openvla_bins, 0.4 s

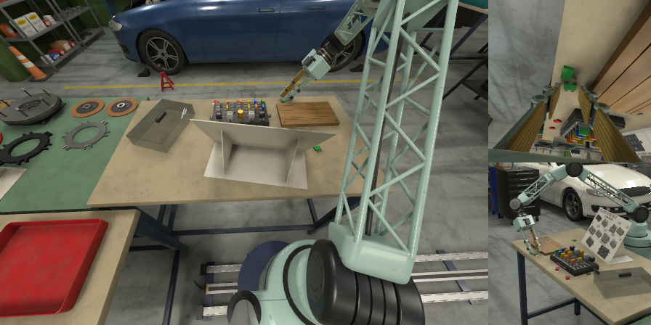R 242 -389 947, -61 54 58, 18 81 -56, 42. Camera 583, 0 -58 -82

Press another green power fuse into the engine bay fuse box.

128 131 131 128 128 128 61
